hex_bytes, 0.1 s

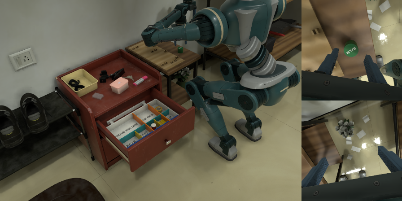R 208 788 1839, 1 100 0, 83 0 55, 110. L 135 818 1554, 0 100 0, 99 0 16, 57. Base. Camera 1386, -4 64 77, 100 7 0

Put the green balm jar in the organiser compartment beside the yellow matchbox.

8008008008008008000008067FE8428008008007C0800800800
